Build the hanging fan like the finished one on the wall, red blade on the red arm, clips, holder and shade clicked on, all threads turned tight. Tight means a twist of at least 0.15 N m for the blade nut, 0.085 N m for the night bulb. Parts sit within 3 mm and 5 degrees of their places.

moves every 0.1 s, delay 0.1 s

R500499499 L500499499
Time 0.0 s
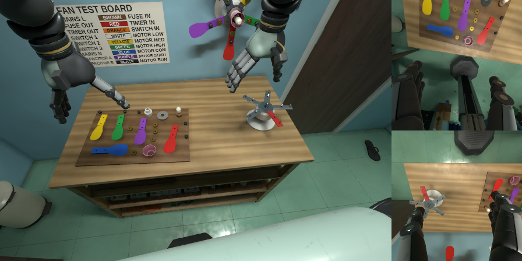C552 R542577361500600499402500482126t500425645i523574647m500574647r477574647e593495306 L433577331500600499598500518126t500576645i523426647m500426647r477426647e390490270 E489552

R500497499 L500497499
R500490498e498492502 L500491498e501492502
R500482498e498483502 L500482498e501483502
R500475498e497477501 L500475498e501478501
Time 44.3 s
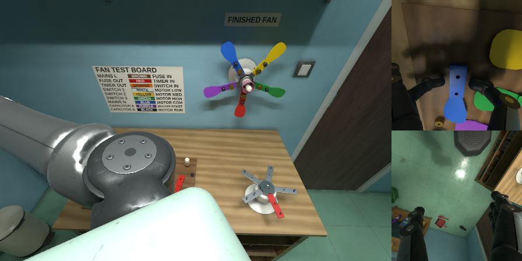C542 R632581221499600499457500590126t500425645i523574647m500574647r477574647e593498159 L397690355500600497508503600041t500530629i523397629m500472631r477397629e396552321 E564542

L500504499
L500499498
Lt500501501
hold
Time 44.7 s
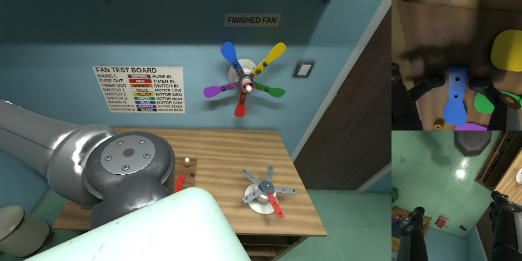C542 R632581221499600499457500590126t500425645i523574647m500574647r477574647e593498159 L397691356500600497508503600041t500530629i523397629m500471631r477397629e396553321 E564542

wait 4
Lt500501501
hold
hold
Lt500496500m500504500
L500499499500501500500t500492500m500507500
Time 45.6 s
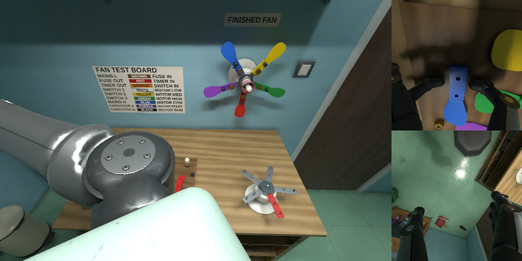C542 R632581221499600499457500590126t500425645i523574647m500574647r477574647e593498159 L397691355500600497508503600042t500530629i523397629m500471631r477397629e396553321 E564542

Lt500489500m500510500
Lt500489500m500511500
Lm500505500
Lt500504499i500501501m500502498r500501501
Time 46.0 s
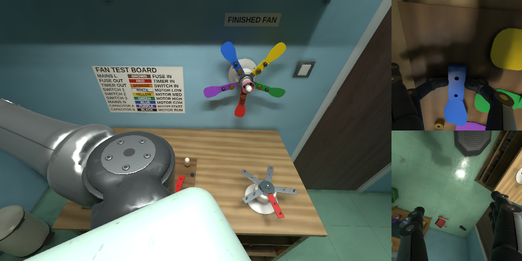C542 R632581221499600499457500590126t500425645i523574647m500574647r477574647e593498159 L397691355500600497509503600026t500522630i523397629m500479632r477397629e396553321 E564542

Lt500502498i500504504m500507496r500504504
Lt500499497i500506505m500511494r500506505
Lt500497497i500506505r500506505
Lt500493497i500506505m500510496r500506505
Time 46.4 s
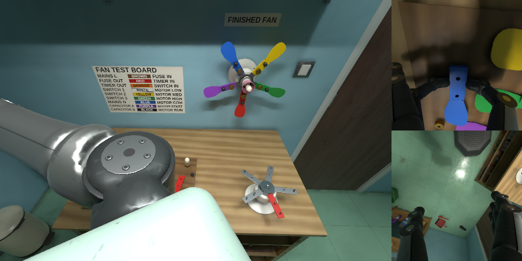C542 R632581221499600499457500590126t500425645i523574647m500574647r477574647e593498159 L397691355500600497509503600026t500525629i523401632m500481629r477401632e396553321 E564542

L500497499i500506505m500509497r500506505
L500486499i500506505r500506505
L504473500i500506504r500506504
L519466504500493500500i500504503r500504503
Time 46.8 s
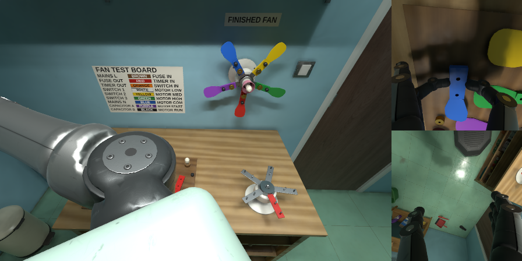C542 R632581221499600499457500590126t500425645i523574647m500574647r477574647e593498158 L397687355499600497509503600025t500524629i523408638m500481630r477408638e396551320 E564542

L536465510500485499500e500482497
L550473516500479499500i500503502r500503502e501495501
L557483518500475500500i500501501r500501501e505507512
L560488519499474500500e507514518
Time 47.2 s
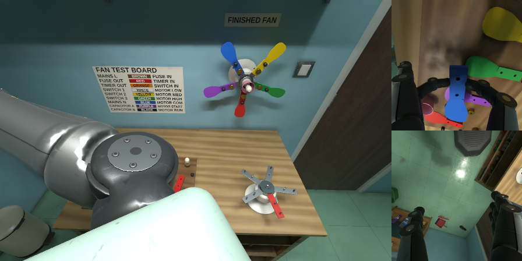C542 R632581221499600499457500590126t500425645i523574647m500574647r477574647e593498159 L414674361501600497485503599025t500524629i523411640m500481630r477411640e396543320 E564542

L562488520499474500500e510516523
L561489520500474500500e513516526
L560488518500475500500e517515531
L561487519500475499500e521515533
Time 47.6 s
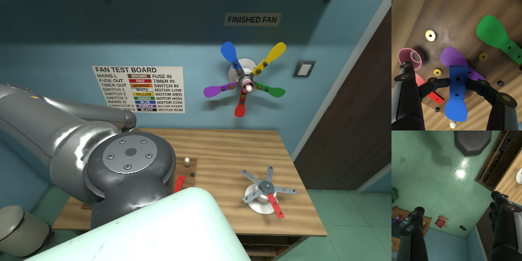C542 R632581221499600499457500590126t500425645i523574647m500574647r477574647e593498158 L441670369501600498448503586025t500524629i523412641m500481630r477412641e400549329 E564542

L561488518500475499500e525514535
L561488518500475500500e530510538
L561487518500475500500e535507539
L562488516499474500500e539505538
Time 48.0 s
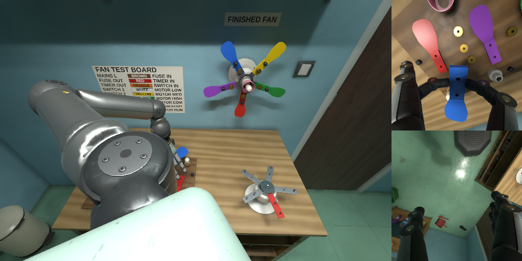C542 R632580221499600499457500590126t500425645i523574647m500574647r477574647e593498158 L468664378502600499421503561025t500524629i523412641m500481630r477412641e411554344 E564542

L562488512500473499500e544501537
L564489506500473500500e548499535
L562491500500474500500
L563491496500473499500
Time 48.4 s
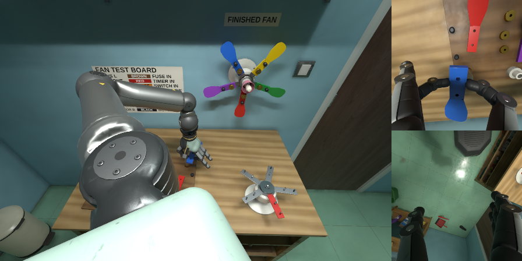C542 R631581221499600499457500590126t500425645i523574647m500574647r477574647e592498158 L496661382503600499403503526025t500524629i523412641m500481630r477412641e429556359 E564542

L564492489500472499500
L563493484500473500500
L560495480500473500500
L560495476500472499500
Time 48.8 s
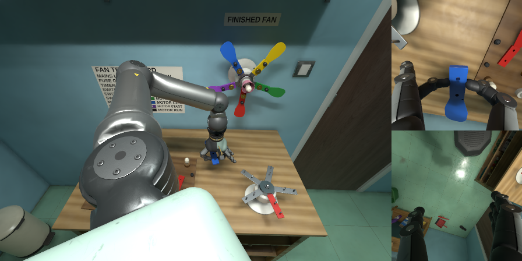C542 R631581221499600499457500590126t500425645i523574647m500574647r477574647e592498158 L523658377503600501401503486025t500524629i523412641m500481630r477412641e453553370 E564542

Re501500503 L558496474500472499500e562495507
L553496476500474499500
L547497478500477499500
L538499481500481500500
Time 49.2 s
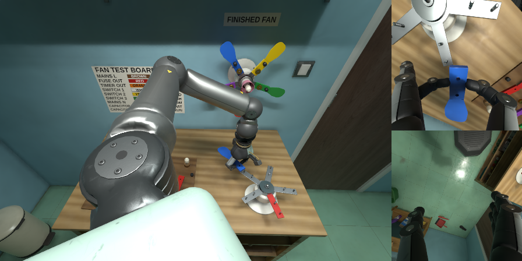C542 R631581221499600499457500590126t500425645i523574647m500574647r477574647e592498158 L548658366503600502414503448025t500524629i523412641m500481630r477412641e478551373 E564542

L530501485500484500500
L520505491500489499500
L510507495500494499500
L503504497
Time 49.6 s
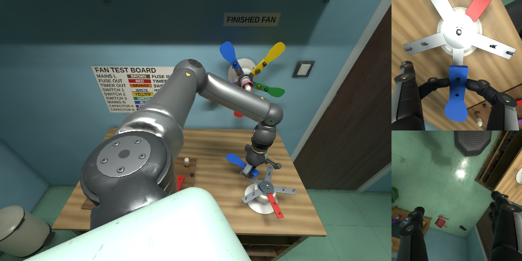C542 R631581221499600499457500590126t500425645i523574647m500574647r477574647e591498158 L559660361502600502427503432025t500524629i523412641m500481630r477412641e492553371 E564542

hold
hold
hold
hold
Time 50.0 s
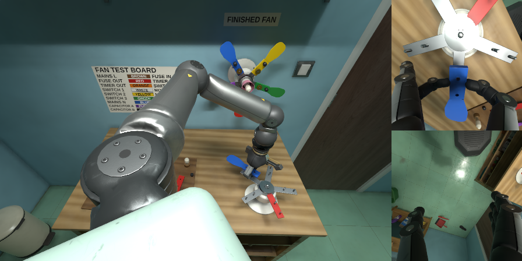C542 R631581221499600499457500590126t500425645i523574647m500574647r477574647e592498158 L560660361503600502428503431025t500524629i523412641m500481630r477412641e494553371 E564542

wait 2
L499501500500500501500
L499502501501500504500
L498503501501500504500
L499504500501500502500
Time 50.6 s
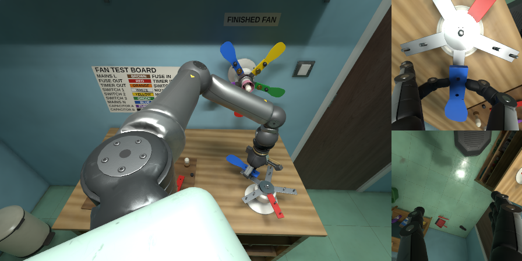C542 R631581221499600499457500590126t500425645i523574647m500574647r477574647e592498158 L560661361499600503428501431025t500524629i523412641m500481630r477412641e496554370 E564542

L499505499
L499504499
L499503500
L500504500
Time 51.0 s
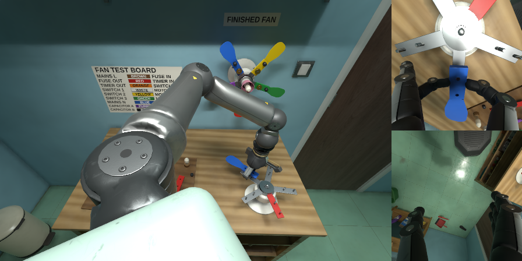C542 R631581221499600499457500590126t500425645i523574647m500574647r477574647e592498158 L559663361498600503428501431025t500524629i523412641m500481630r477412641e497555370 E564542

L500504499
L500504499e507499498
L499504499e506500499
L499505499
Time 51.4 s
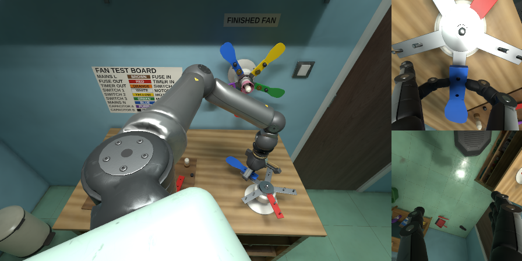C542 R631582221499600499457500590126t500425645i523574647m500574647r477574647e592499158 L560666361498600503428501431025t500524628i523412641m500482630r477412641e498556370 E564542

L499505500
L500502500
L499504499
L499505499
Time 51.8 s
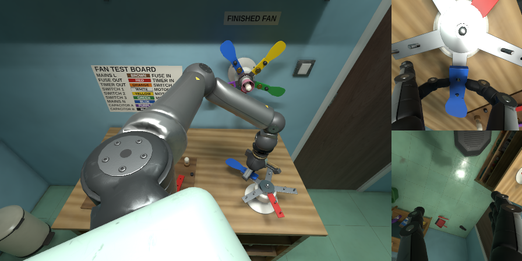C542 R631580221499600499457500590126t500425645i523574647m500574647r477574647e591497158 L560667361498600503428501431025t500524628i523412641m500482630r477412641e499555370 E564542

L500505499
hold
hold
hold
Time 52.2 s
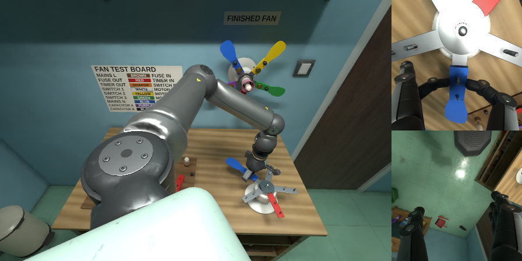C542 R631580221499600499457500590126t500425645i523574647m500574647r477574647e591497158 L559668361498600503428501431025t500524628i523412641m500481630r477412641e499556369 E564542

L499499500500499500500t500497499m500505498
Lt500499500i500499500m500501500r500499500
L499499500500499500500t500501500m500499500
hold
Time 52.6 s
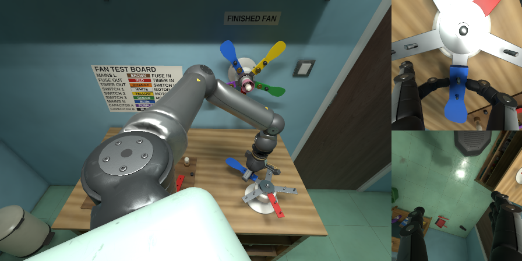C542 R631580221499600499457500590126t500425645i523574647m500574647r477574647e591497158 L559668361498600503428501430026t500525629i523412641m500481631r477412641e499556369 E564542

Lt500501500m500499500
L499497499t500501500i500501501r500501501
L495487501t500505500i500500501m500495500r500500501
L488477504500498500500t500508500i500493495m500490499r500493495
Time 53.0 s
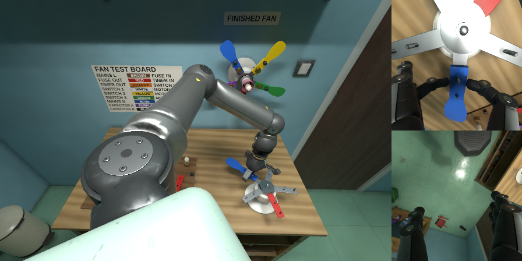C542 R631580221499600499457500590126t500425645i523574647m500574647r477574647e591497158 L559667361498600503428501430029t500526629i523412640m500479631r477412640e499556369 E564542

L469479511500490500500t500506500i500490492m500492500r500490492
L451486518500482500500t500503500
L442495522500477499500t500499500i500493495r500493495
L438500524499475499500t500499500
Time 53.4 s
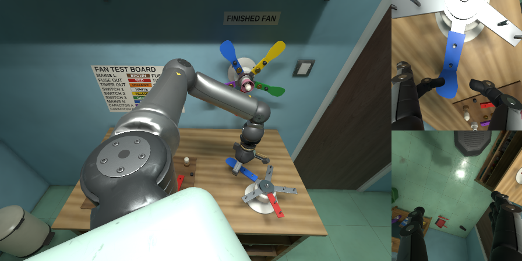C542 R631580221499600499457500590126t500425645i523574647m500574647r477574647e591497158 L544660368498600503443502418043t500532629i523407637m500471631r477407637e484553372 E564542

L437503525499474500500
L439502524500475500500i500496497r500496497
L438502522500474500500i500496497r500496497
L437503518500474499500i500496497r500496497
